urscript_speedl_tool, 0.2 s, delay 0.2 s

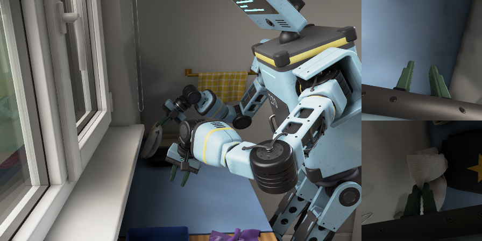R -111 481 1460, -73 68 -2, 68 73 2, 7. L -23 525 1012, -26 93 27, -90 -33 27, 30. Base. Camera 1416, -1 30 95, 100 3 0

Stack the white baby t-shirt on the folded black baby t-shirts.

speedl(in_tool([0.000, 0.106, -0.010, -0.06, 0.01, 0.05]), a=5) # right
rq_move(239) # right
speedl(in_tool([0.000, 0.000, 0.000, 0.00, 0.00, 0.00]), a=5) # left
rq_move(185) # left
set_base([0.000, 0.000, 0.00])
